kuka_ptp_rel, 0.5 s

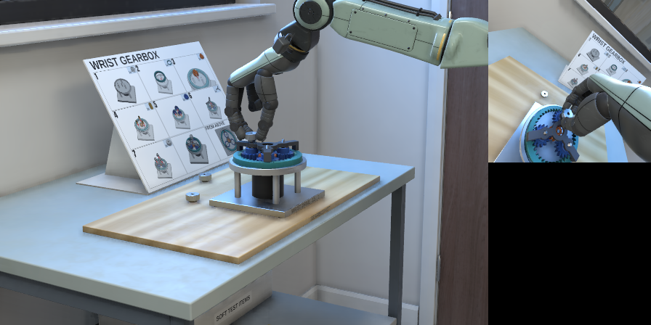R joints -18 -8 112 -10 -68 15, 508 127 145, 1 0 -100, 100 6 1, 16, tips 19 39 148, 30 75 150, 8 74 149, -14 51 68. Torso joints 820. Camera -422 1288 451, 62 -75 -24, -78 -63 -2

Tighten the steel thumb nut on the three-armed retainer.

PTP_REL {A1 -10.82, A2 5.34, A3 -5.45, A4 -21.65, A5 -16.69, A6 40.87}
GRIP(1.4)
SET_thumb({thumb_x 0.1, thumb_y -1.0, thumb_z 0.0})
SET_middle({middle_x 0.3, middle_y 1.1, middle_z 0.6})
